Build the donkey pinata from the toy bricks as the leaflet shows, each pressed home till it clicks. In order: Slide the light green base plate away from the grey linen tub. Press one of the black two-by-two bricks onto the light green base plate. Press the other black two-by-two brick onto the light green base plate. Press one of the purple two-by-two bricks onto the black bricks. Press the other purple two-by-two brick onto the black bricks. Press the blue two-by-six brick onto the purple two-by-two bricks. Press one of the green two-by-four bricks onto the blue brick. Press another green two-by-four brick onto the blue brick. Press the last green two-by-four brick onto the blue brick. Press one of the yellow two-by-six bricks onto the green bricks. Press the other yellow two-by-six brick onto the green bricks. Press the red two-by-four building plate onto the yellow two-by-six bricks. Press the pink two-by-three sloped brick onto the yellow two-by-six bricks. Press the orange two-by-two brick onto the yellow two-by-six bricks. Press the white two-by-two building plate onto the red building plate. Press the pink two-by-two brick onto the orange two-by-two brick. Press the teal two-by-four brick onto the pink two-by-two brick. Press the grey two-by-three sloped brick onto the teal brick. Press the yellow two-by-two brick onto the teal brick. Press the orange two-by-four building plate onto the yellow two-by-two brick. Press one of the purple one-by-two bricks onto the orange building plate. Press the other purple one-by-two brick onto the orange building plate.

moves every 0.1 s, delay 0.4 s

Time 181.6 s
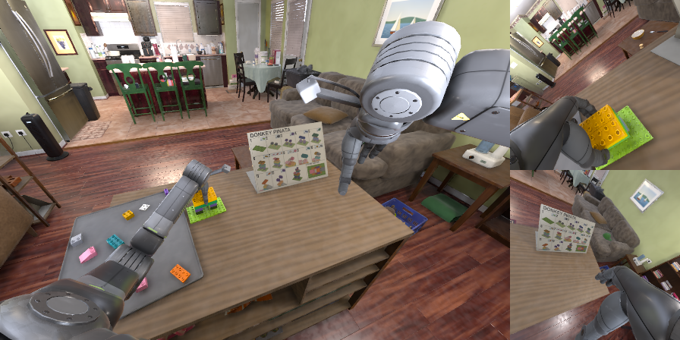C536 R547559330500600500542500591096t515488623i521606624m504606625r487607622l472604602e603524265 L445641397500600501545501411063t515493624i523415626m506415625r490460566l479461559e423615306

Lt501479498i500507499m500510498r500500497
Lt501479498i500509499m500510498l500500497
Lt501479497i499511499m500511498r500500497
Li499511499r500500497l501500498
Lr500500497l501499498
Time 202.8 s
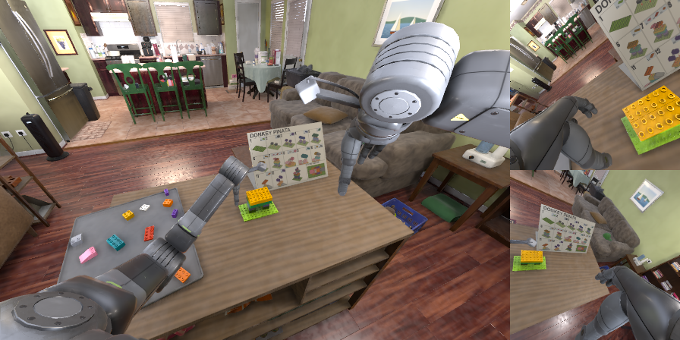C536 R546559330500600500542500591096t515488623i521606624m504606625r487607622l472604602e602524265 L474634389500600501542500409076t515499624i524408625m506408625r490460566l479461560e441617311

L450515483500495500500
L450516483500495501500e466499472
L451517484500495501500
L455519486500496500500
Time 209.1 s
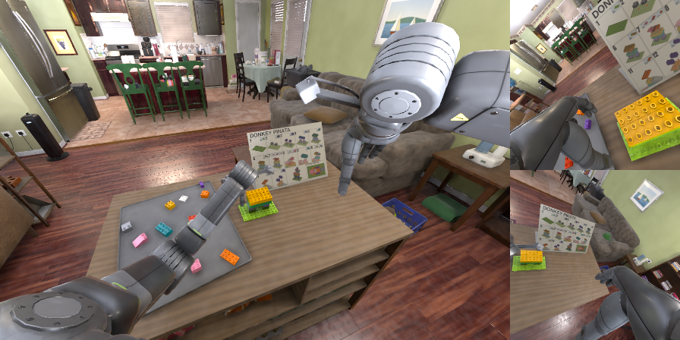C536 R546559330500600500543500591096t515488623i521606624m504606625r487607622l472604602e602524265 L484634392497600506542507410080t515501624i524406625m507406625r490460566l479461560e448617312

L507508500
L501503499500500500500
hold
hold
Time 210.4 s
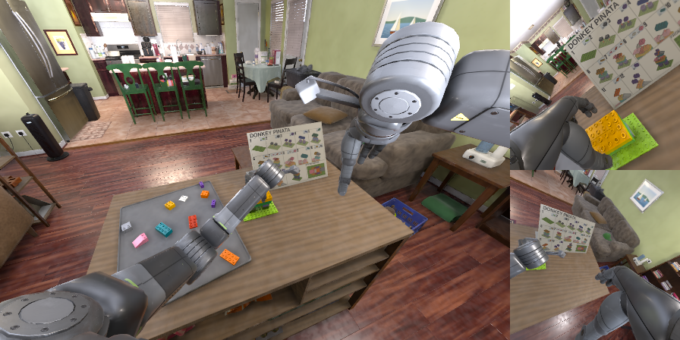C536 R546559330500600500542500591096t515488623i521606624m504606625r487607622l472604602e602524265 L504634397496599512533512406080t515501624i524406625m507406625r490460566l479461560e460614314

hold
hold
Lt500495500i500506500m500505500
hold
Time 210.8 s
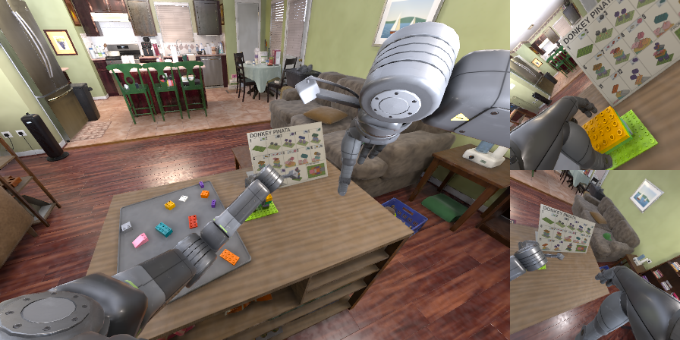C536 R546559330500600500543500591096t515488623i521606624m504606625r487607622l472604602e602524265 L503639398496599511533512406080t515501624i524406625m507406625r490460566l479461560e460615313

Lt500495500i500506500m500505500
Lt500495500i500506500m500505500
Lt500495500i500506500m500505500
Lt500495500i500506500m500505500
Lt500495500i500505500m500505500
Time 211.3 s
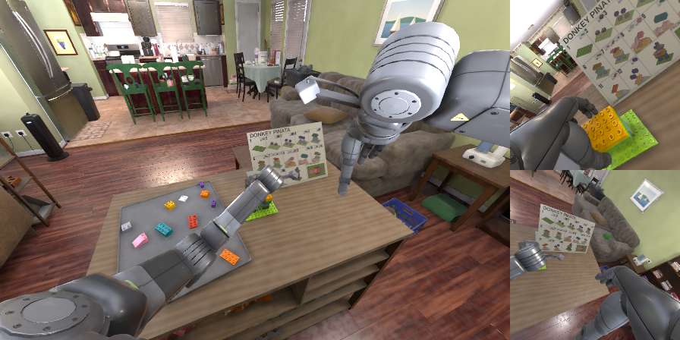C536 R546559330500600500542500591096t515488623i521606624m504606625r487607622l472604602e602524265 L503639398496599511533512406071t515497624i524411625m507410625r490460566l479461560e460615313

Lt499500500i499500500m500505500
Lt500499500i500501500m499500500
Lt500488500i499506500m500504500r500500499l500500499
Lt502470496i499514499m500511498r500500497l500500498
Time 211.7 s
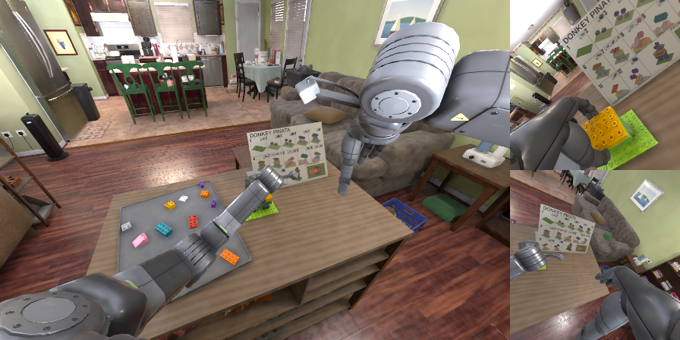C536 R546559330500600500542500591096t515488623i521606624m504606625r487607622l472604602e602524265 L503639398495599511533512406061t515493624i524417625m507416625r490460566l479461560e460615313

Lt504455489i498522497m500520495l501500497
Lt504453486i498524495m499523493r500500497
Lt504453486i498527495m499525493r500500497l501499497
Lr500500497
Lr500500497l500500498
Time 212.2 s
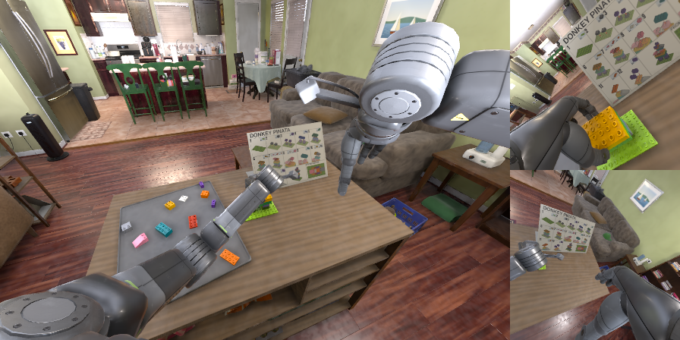C536 R546559330500600500542500591096t515488623i521606624m504606625r487607622l472604602e602524265 L503639398495599511533512406058t515490624i524417625m507417625r490460564l479461558e460615313

Lt504453485r500500497l500500498
Ll500500498
Lr500499498l500499498
Lr500499498l500499498
hold
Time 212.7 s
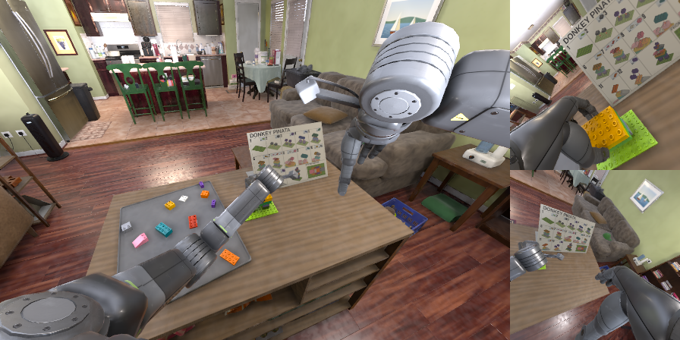C536 R546559330500600500542500591096t515488623i521606624m504606625r487607622l472604602e602524265 L503639398496599511533512406057t515490625i524418625m506418625r490460560l479460554e460615313

Lr499499499l500499499
Ll500499499
Lr499499499
Lr500498499
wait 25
L500500499
L500502499499500499500
L500503500498500499500
L499504501496500499500
L499506503495500499500
L498507504494500498500
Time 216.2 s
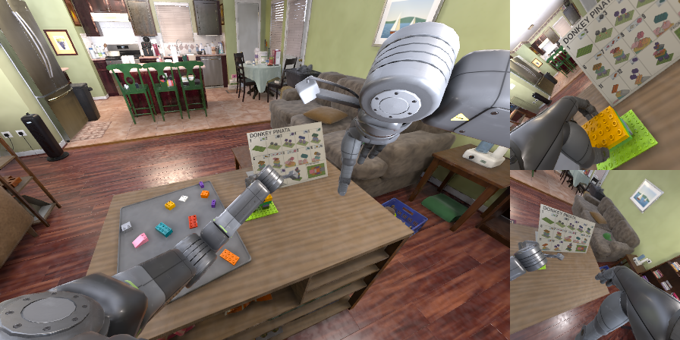C536 R546559330500600500542500591096t515488623i521606624m504606625r487607622l472604602e602524265 L503639398496599511533512406057t515490624i524418625m506418625r490457556l478458551e460615313

L498508504494500498500
L498509503494500498500
L498510502494500499500
L498511500
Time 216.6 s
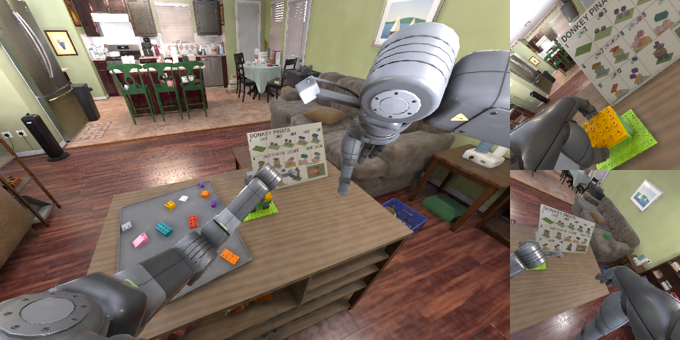C536 R546559330500600500542500591096t515488623i521606624m504606625r487607622l472604602e602524266 L503639399497600508533509406057t515489624i524418625m506418625r490457556l478458551e461614315

L499512499t505453485
hold
L499510498t504452485i498526495
L499506498
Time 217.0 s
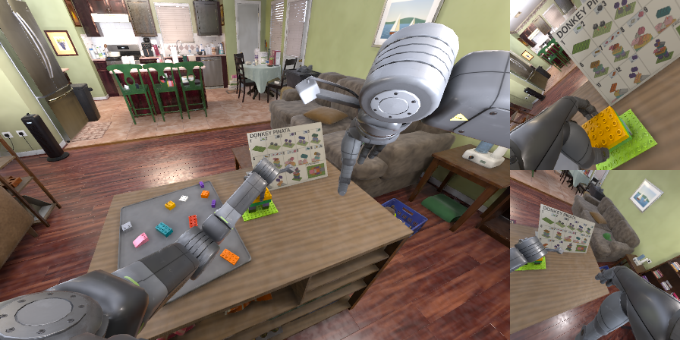C536 R546559330500600500543500591096t515488623i521606624m504606625r487607622l472604602e602524266 L503639401500600502533502406057t515490624i524418625m506418625r490457556l478458551e462611317

L499503498
L499501498
L499500497
hold
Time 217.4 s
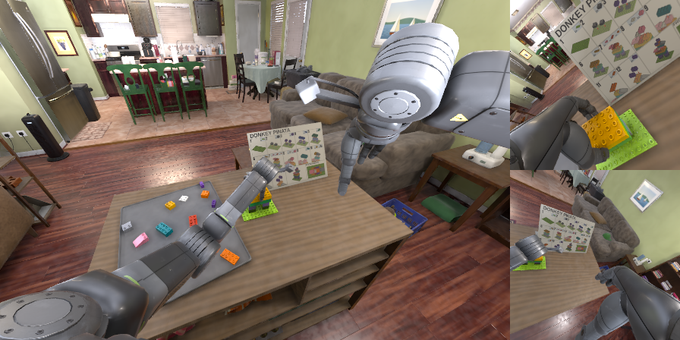C536 R546559330500600500542500591096t515488623i521606624m504606625r487607622l472604602e602524266 L503640402500600501533501406057t515490624i524418625m506418625r490457556l478458551e463611318

hold
hold
hold
hold
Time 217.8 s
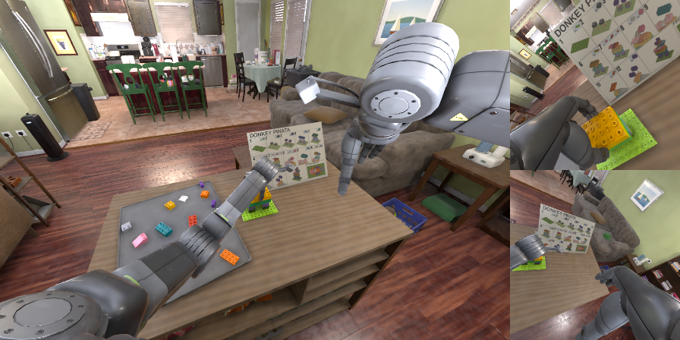C536 R546559330500600500543500591096t515488623i521606624m504606625r487607622l472604602e602524265 L502639401500600500533500406057t515490624i524418625m506418625r490457556l478458551e463611317

hold
hold
hold
hold
hold
hold
hold
hold
hold
hold
hold
hold
hold
hold
hold
hold
hold
hold
hold
hold
hold
hold
hold
hold
hold
hold
hold
hold
hold
hold
Lt505452485
hold
hold
hold
hold
hold
hold
hold
hold
hold
hold
hold
hold
hold
hold
hold
hold
hold
hold
hold
hold
hold
hold
hold
hold
Lt504452485
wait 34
Lt505452485
hold
hold
hold
hold
hold
hold
hold
hold
L500498499t504455487i498524495m499522494
L500496499t503462491i498520497m499519496
L500494499t503466493i499518497m499517496
L500492499t502469495i499516498m500515497
Lt502472495i499515498m500514497
Lt502473496i499514498m500513497
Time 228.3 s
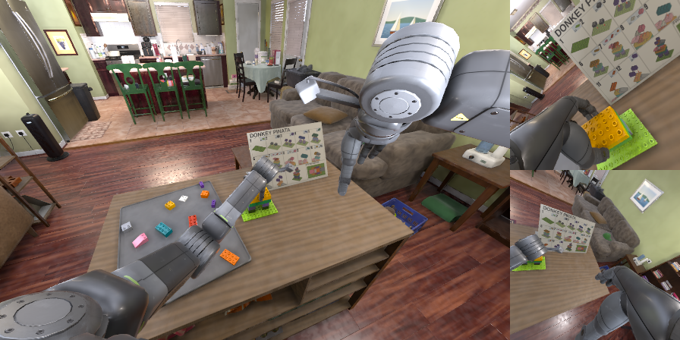C536 R546559330500600500542500591096t515488623i521606624m504606625r487607622l472604602e602524265 L502639400499600500533500406057t515490624i524418625m506418625r490457556l478458551e462611317

Lt502474496m500512497
Lt502475497i499513499
Lt501475497i499512499m500511498
Lt501476497
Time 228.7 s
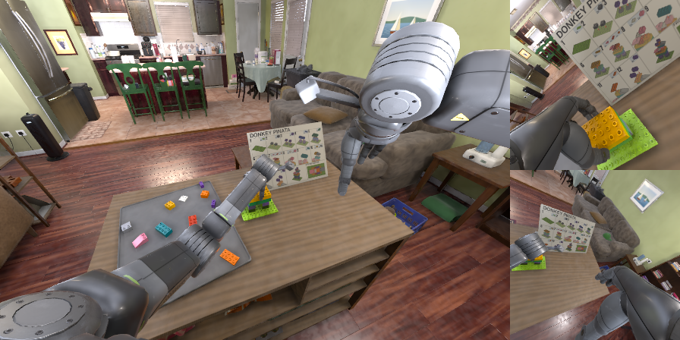C536 R546559330500600500542500591096t515488623i521606624m504606625r487607622l472604602e602524265 L502638400500600500533500406057t515491624i524418625m506418625r490457556l478458551e463611317

hold
hold
Lt501477497
hold
Li499511499m499510498
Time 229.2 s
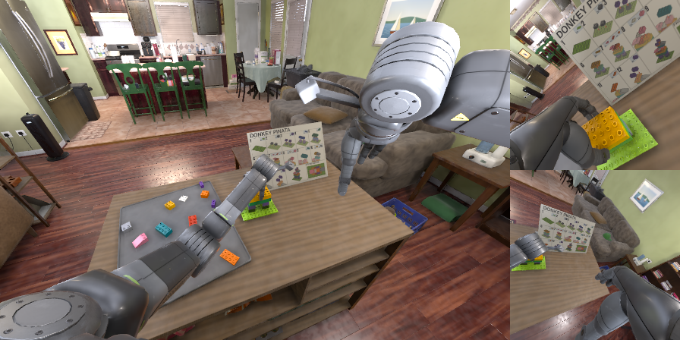C536 R546559330500600500542500591096t515488623i521606624m504606625r487607622l472604602e602524265 L502638400500600500533500406058t515491624i524418625m507418625r490457556l478458551e463611317

hold
hold
hold
hold
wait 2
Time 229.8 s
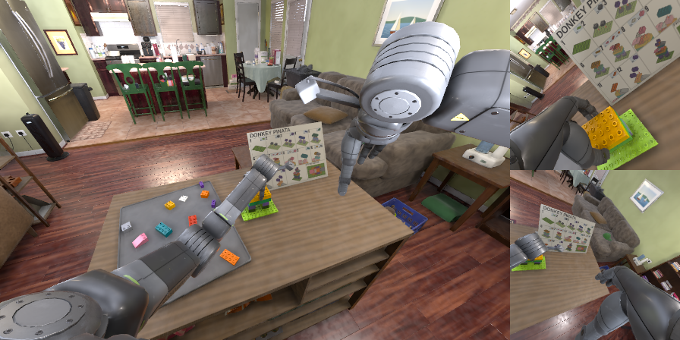C536 R546559330500600500542500591096t515488623i521606624m504606625r487607622l472604602e602524265 L502638400500600500533500406058t515491624i523418625m506418625r490457556l478458551e463611317

L500500499
L500502499
L500503498
L501503498
hold
L500500499
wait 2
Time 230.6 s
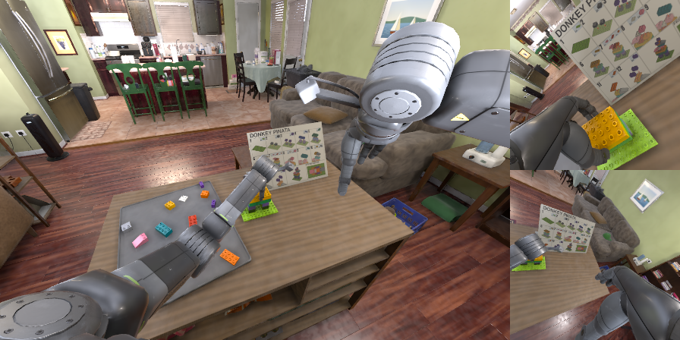C536 R546559330500600500542500591096t515488623i521606624m504606625r487607622l472604602e602524265 L502639400500600500533500406058t515491624i523418625m506418625r490457556l478458551e462611317

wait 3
Lt500477497
hold
Lt500478498m500510498
L500499499t500490500i500505500m500505500
Lt501500500i500499500m500500501
L500498499t500501500m500499500
Lt500501500i500498500m500498500
L500497499t500501500i500498500m500498499
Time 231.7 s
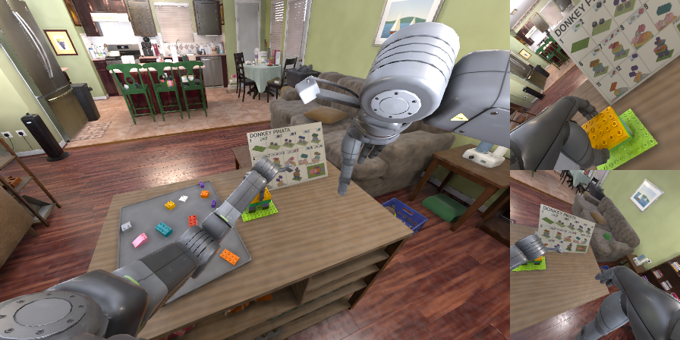C536 R546559330500600500542500591096t515488623i521606624m504606625r487607622l472604602e602524265 L502639400499600500533500406058t515491624i523418625m506418625r490457556l478458551e462611317

L500495499t500503500i500496500m500497500
L500492499t500507500i500492500m500492500r500501502l500501501
L500489498t500505500r500502506l501502505
L500487498r500501505l500501504
L500484499r500501503l500501503
L500484499r500502504l501502503e499494506
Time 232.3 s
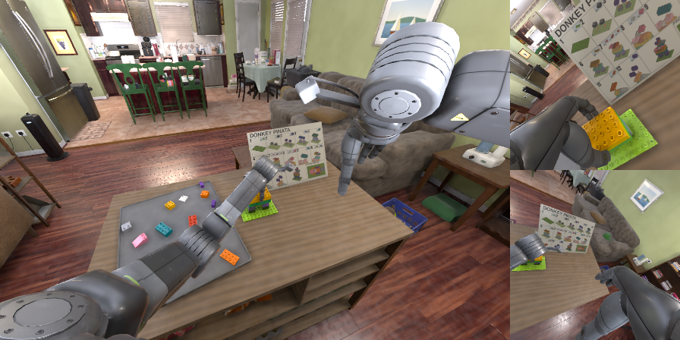C536 R546559330500600500542500591096t515488623i521606624m504606625r487607622l472604602e602524265 L502638400500600500533500406066t515495624i523414626m506414625r490457556l478458551e463611317

L500485499l501502503e498494505
L500489499
Lr500500502
Ll500499501
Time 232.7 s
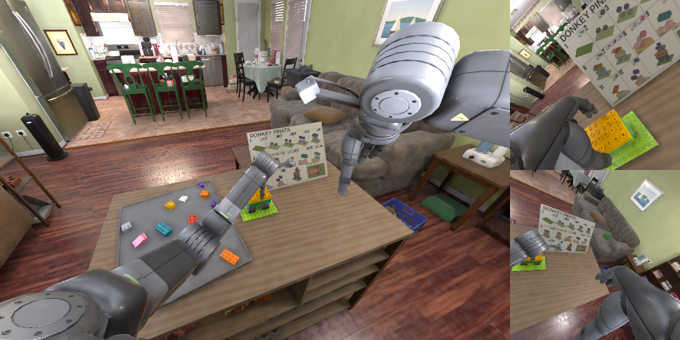C536 R546559330500600500542500591096t515488623i521606624m504606625r487607622l472604602e602524265 L502634400500600500533500406076t515499624i524408626m506408625r490459561l478460555e463610318

Lr500499501
Lr500499501l500499501
hold
Lt500501500i499497500m500507499
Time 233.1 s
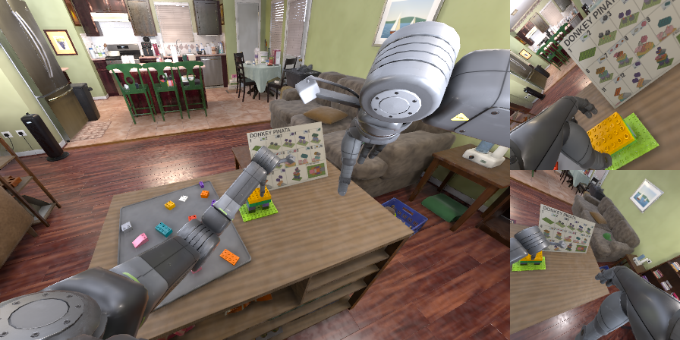C536 R546559330500600500542500591096t515488623i521606624m504606625r487607622l472604602e602524265 L502630400500600500533500406076t515499624i524408626m506408625r490461565l479462558e462608319

Lt500506500i496492500m499527489
Lt500510499i493489499m499541471
Lt500511499i493490498m500539459
Lm501522461l500500501
Lt500504499
hold
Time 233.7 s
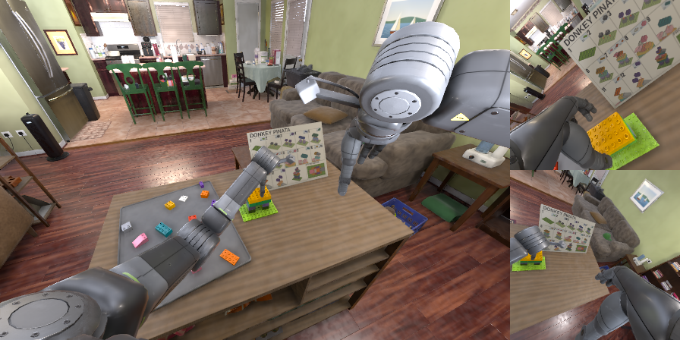C536 R546559330500600500542500591096t515488623i521606624m504606625r487607622l472604602e602524265 L502630400500600500533500406074t515503624i521402626m505426620r490460566l479461559e462608319

Lm500500497
hold
hold
hold
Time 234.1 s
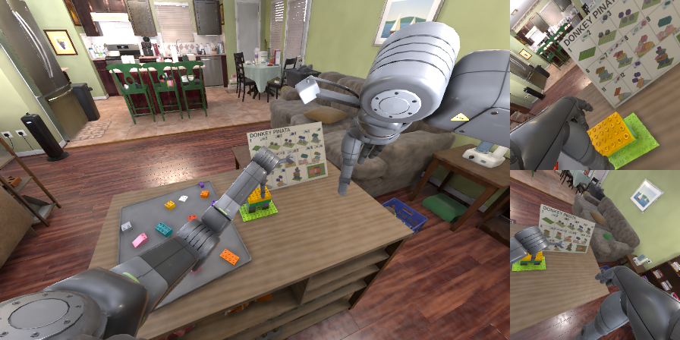C536 R546559330500600500542500591096t515488623i521606624m504606625r487607622l472604602e602524265 L502630400500600500533500406071t515512623i515395624m506456576r490460566l478461560e462608319

hold
hold
B499502499
B495508499
B492513499
B492512499
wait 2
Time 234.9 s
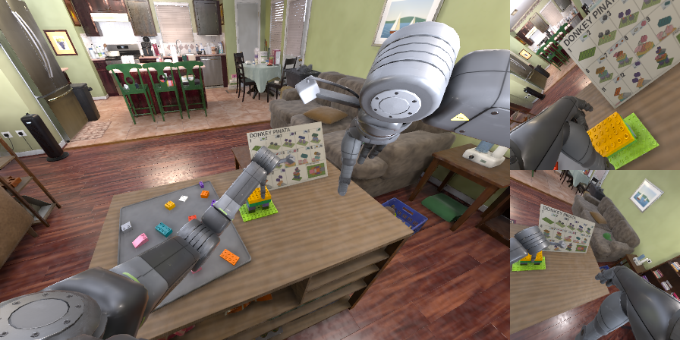C536 R546559330500600500542500591096t515488623i521606624m504606625r487607622l472604602e602524265 L502630400499600500533500406072t515512623i515395624m506456575r490460566l478461560e462608319

hold
hold
hold
hold
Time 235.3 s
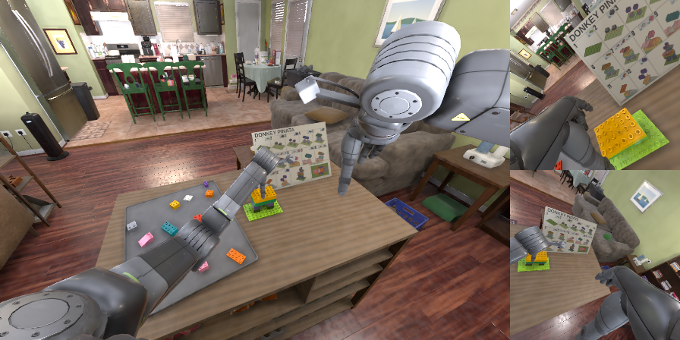C536 R547558330501600500542500591096t515488623i521606624m504606625r487607622l472604602e604523266 L503630400500600500533500406072t515512623i515395624m506456575r490460566l478461560e464608320

hold
hold
hold
hold
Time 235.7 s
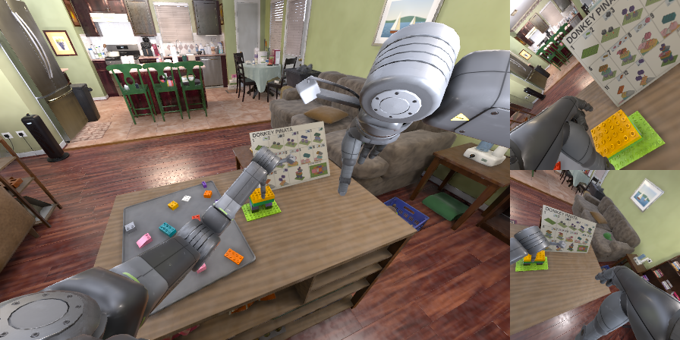C536 R546559330500600500543501590096t515488623i521606624m504606625r487607622l472604602e601524265 L502630400499600500533500406072t515512623i515395624m506456575r490460566l478461560e462608319

hold
hold
hold
hold
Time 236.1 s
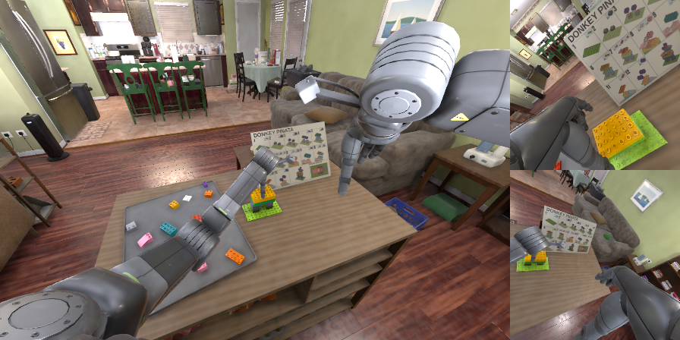C536 R546559330500600500542500591096t515488623i521606624m504606625r487607622l472604602e602524265 L502630400500600500533500406072t515512623i515395624m506456575r490460566l478461560e463608319

hold
hold
hold
hold
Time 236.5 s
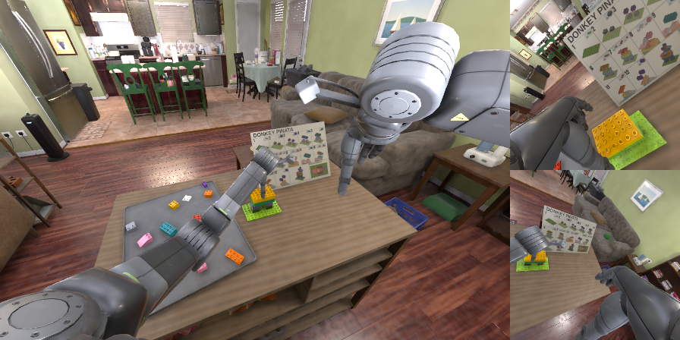C536 R546559330500600500542500591096t515488623i521606624m504606625r487607622l472604602e602524265 L502630400500600500533500406072t515512623i515395624m506456575r490460566l478461560e462608319

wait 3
L492501497500502500500t500490502i500511502
L485503494500505500500t500484501i500516500
L478506492500510500500t500484499i500516497
L476506492500515500500t500489494i500512490
L473507492500518500500t500490488i500512484
L473507491500520500500t501489485i501510487
L473507491500521500500t500494490i500503492
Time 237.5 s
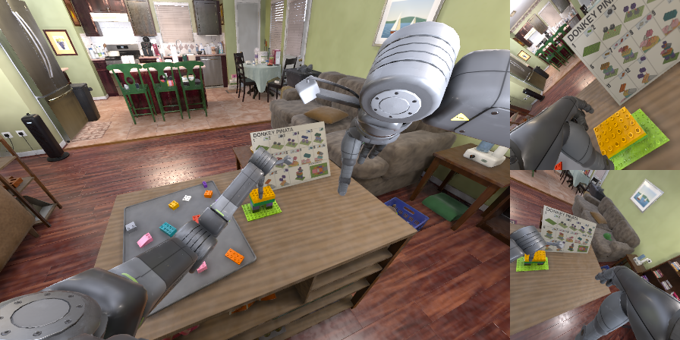C536 R546559330500600500543500591096t515488623i521606624m504606625r487607622l472604602e602524265 L499631399499600500531500405059t515504624i515405625m506456575r490460566l478461560e459610318

L473507491500521499500t501495493i501502498
L472507491500520499500t500497498i500501499m500500499l501500499
L472508490500521500500t501494498i501506498m500500497r500500498l501500498
L473507491500521500500t500500499i500501500m500501500r499500500l501500500
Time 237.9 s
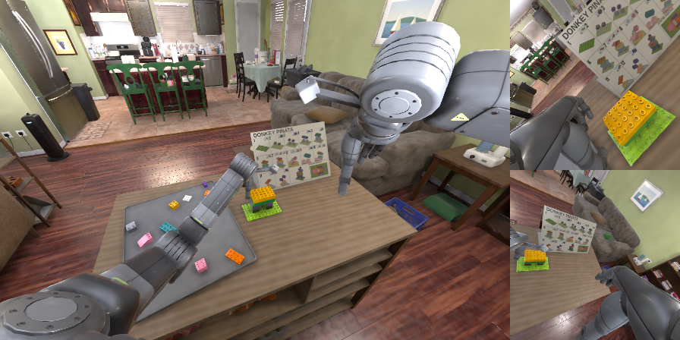C536 R546559330500600500542500591096t515488623i521606624m504606625r487607622l472604602e602524265 L490634397499600500508500400034t516488614i516422610m506456575r490460566l478461560e446614314

L473507491500521500500t500496498i500504499m500500499r500500499l500500499
L473507491500521500500t500501500i500498501m500500502r500500501l500500501
L473508491500521500500m500500501
L472508491500520500500
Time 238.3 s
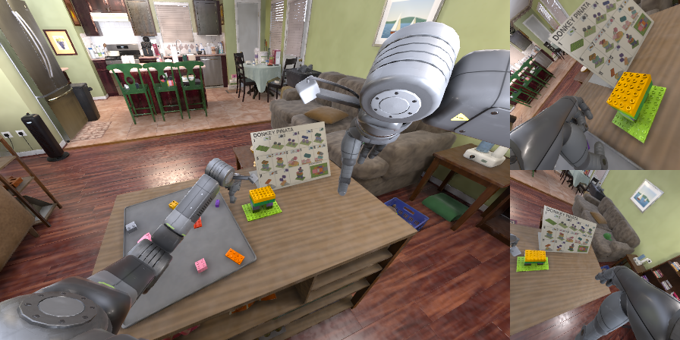C536 R546559330500600500542500591096t515488623i521606624m504606625r487607622l472604602e602524265 L479638393499600500480500402027t516482607i516425607m506456574r490460566l479461559e431616309

L472508491500520500500t500501500
L472507491500521500500
L473507491500521499500
L473507491500521499500
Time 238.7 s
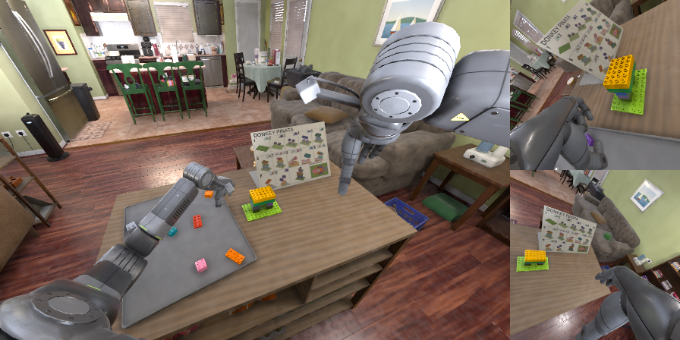C536 R547559330500600500542500591096t515488623i521606624m504606625r487607622l472604602e603524265 L468641390499600500453500412025t516481607i517426607m506456574r490460566l479461559e418613305

L473508490500521500500
L474509491500521500500
L474510491500521500500
L474513491500520500500
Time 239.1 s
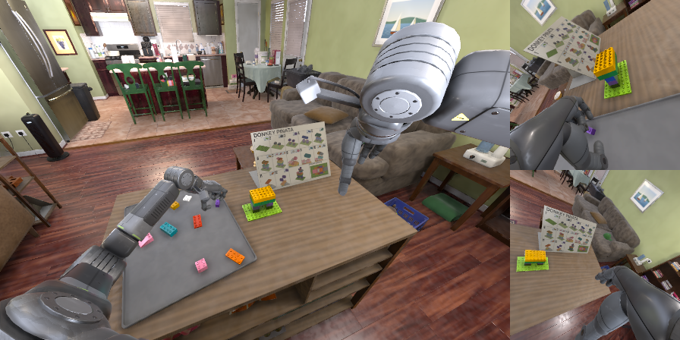C536 R547559330500600500542500591096t515488623i521606624m504606625r487607622l472604602e603524265 L458645387500600500431500428026t516482607i517425608m506457574r490460566l479461560e409610302

L475515492500517501500
L481518493500512501500
L488517495
L495511497
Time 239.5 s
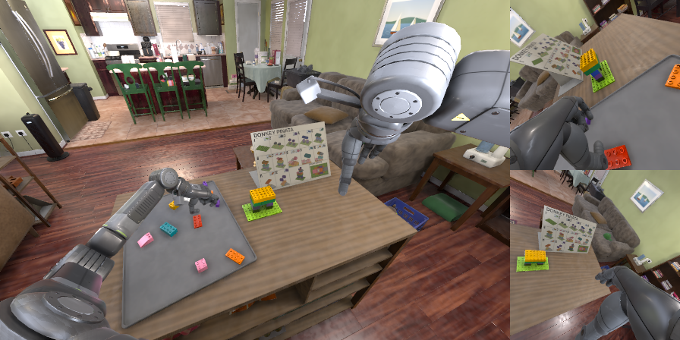C536 R547559330500600500542500591096t515488623i521606624m504606625r487607622l472604602e603524265 L447649384501600500413501450026t516482607i517425608m506457574r490460566l479461560e405606301

hold
hold
hold
L500501500
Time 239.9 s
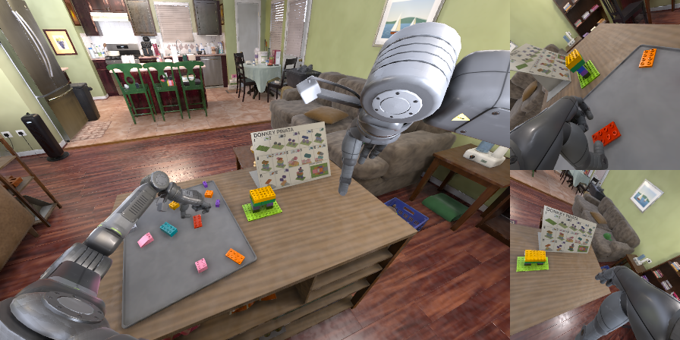C536 R547559330500600500542500591096t515488623i521606624m504606625r487607622l472604602e603524265 L439656382500600500406500466026t516482607i517425608m506457574r490460566l479461560e404606301

L500504501
L500508500
L500512499
L501514498
L501514498
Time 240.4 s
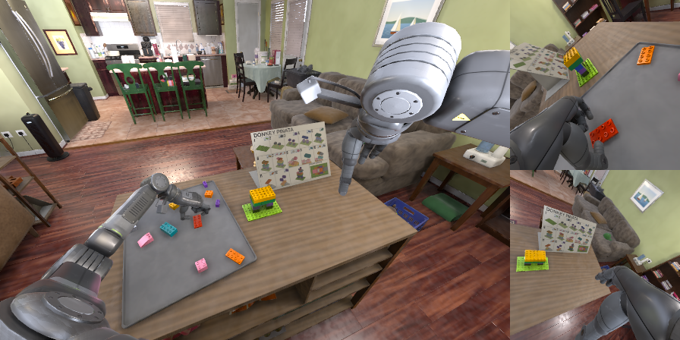C536 R547559330500600500543500591096t515488623i521606624m504606625r487607622l472604602e603524265 L439657382500600500406500466026t516482607i517425608m506457574r490460566l479461560e404606301

L501508499
hold
L500499499
hold
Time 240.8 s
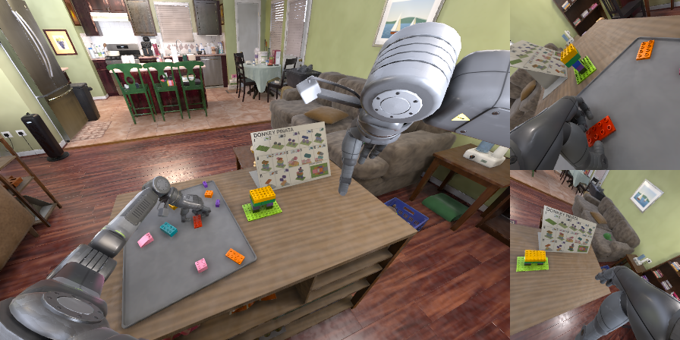C536 R547559330500600500543500591096t515488623i521606624m504606625r487607622l472604602e603524265 L439662382500600500406500466026t516482607i517425608m506457574r490460566l479461560e406608301

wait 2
Lt500497500i500503500
Lt500495500i500505500
hold
Li501505500
Li501505500
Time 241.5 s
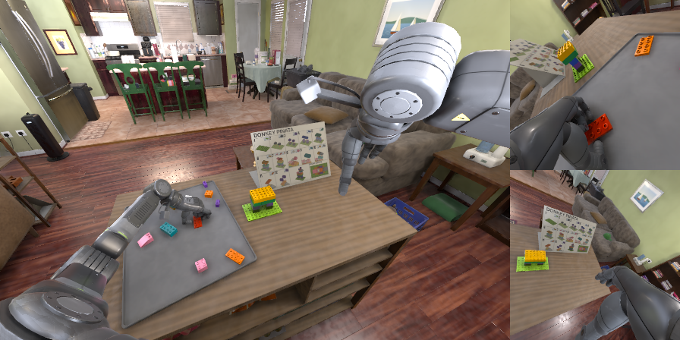C536 R547559330500600500542500591096t515488623i521606624m504606625r487607622l472604602e603524265 L439664382500600500406500466026t516482607i517425608m506457574r490460566l479461560e407608301

Li501505500
Lt501497500i500505500
Lt501496500i500505500
Lt500499499i500501499
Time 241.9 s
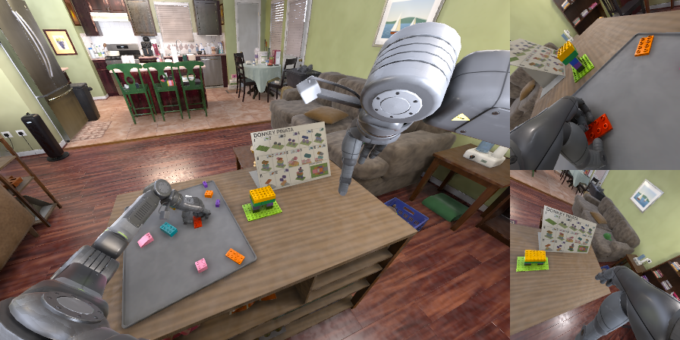C536 R547559330500600500542500591096t515488623i521606624m504606625r487607622l472604602e603524265 L439664382500600500406500466019t516477607i517430608m506457574r490460566l479461560e407608301

L501499499t501497498i501504498m500500498r500500499l500500499
L501498499t500497498m500500497r500500497l500500497
L501491499t500495498i501506498
L502481499m500500497r500500497
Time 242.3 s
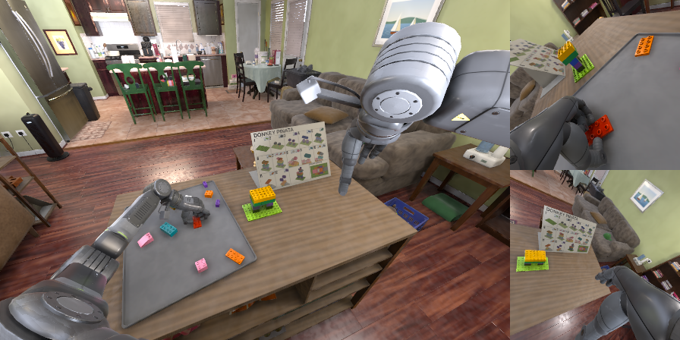C536 R547559330500600500542500591096t515488623i521606624m504606625r487607622l472604602e603524265 L439664382500600500406500466016t517476607i517434608m506457574r490460566l479461560e407608301

L509469501t500495498i501508497m500500497r500500497l501499498
L518461504t500494498m500500497l501499498
L532460508i501509496m500500497r500500497l501499498
L543465511t500493497i502510496m500500497r500500497l500500498
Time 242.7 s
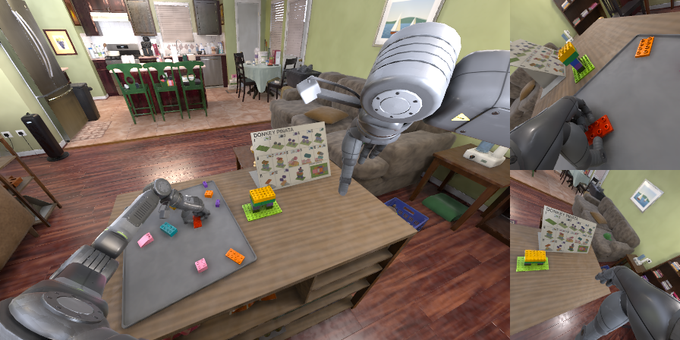C536 R547559330500600500542500591096t515488623i521606624m504606625r487607622l472604602e603524265 L439663382500600500406500466015t517475607i518433608m506457572r490460563l479461557e407608301

L552473512
L555479513m501500497r500499498l500500498
L556482514
L556483514
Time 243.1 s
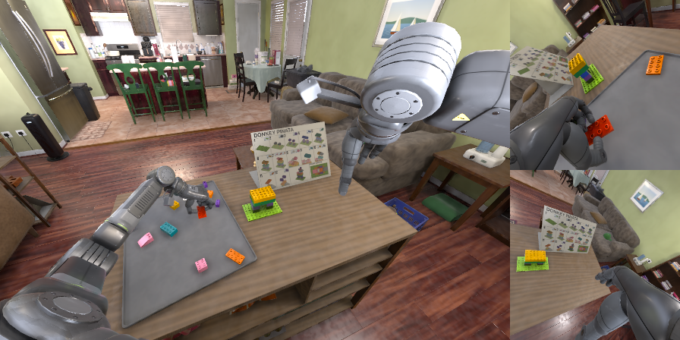C536 R547559330500600500542500591096t515488623i521606624m504606625r487607622l472604602e603524265 L447649385500600500406500466015t517475607i517434608m506457568r490460560l479460555e406605304

L556483514m500499498r499499498l500499499
L555484513
L556484513
L556485513
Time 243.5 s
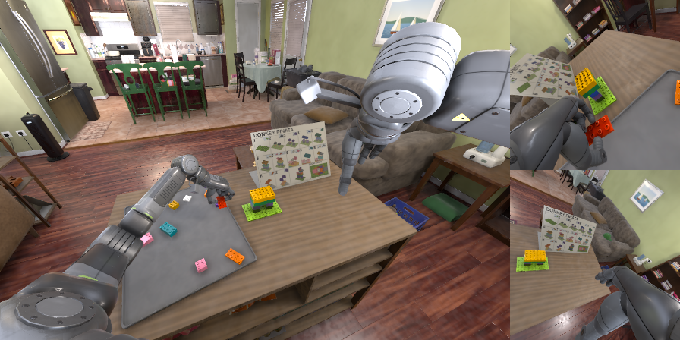C536 R547559330500600500543500591096t515488623i521606624m504606625r487607622l472604602e603524265 L468641390500600500406500466015t517475607i518434608m507457565r490459558l479460553e417605312

L553488513t499492497m500499500r500498499l500499499
L547494512
L533503508
L519510503500501500500
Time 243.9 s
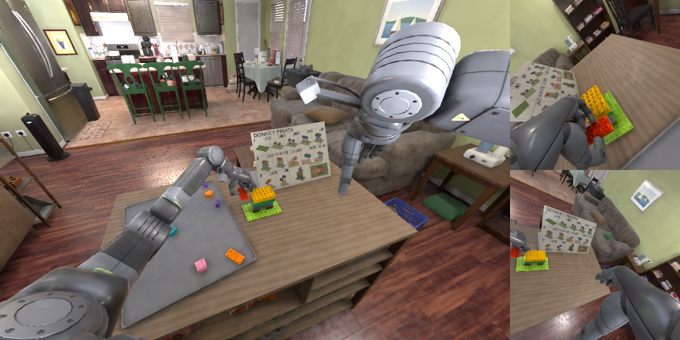C536 R547559330500600500543500591096t515488623i521606624m504606625r487607622l472604602e603524265 L490636396500600500406500466016t517475607i518434608m507456563r490458556l478459552e432602321

L507508500
L503502499
hold
hold
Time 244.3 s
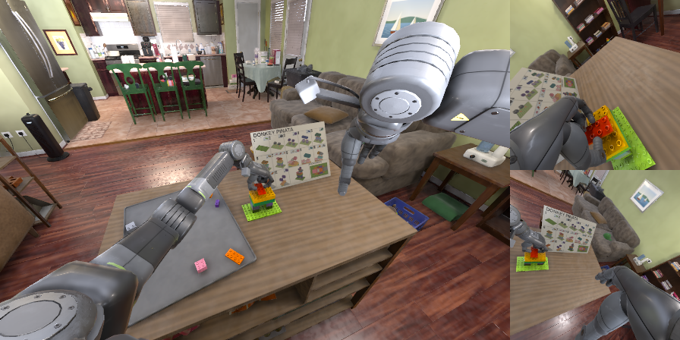C536 R546559330500600500543500591096t515488623i521606624m504606625r487607622l472604602e602524265 L505635401500600500406499466016t516475608i518434608m507455563r490457556l478458551e447598327

L500499499
L500500499501498500500
L501502499501496500500
L501503499500495500500
L501503499
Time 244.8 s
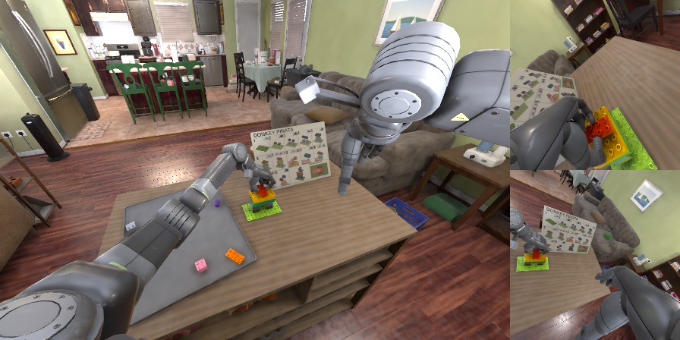C536 R546559330500600500542500591096t515488623i521606624m504606625r487607622l472604602e602524265 L507637401500600500406500467016t516475608i518434608m507455563r490457556l478458551e450598327

L501503498
L501502498
hold
L500500499
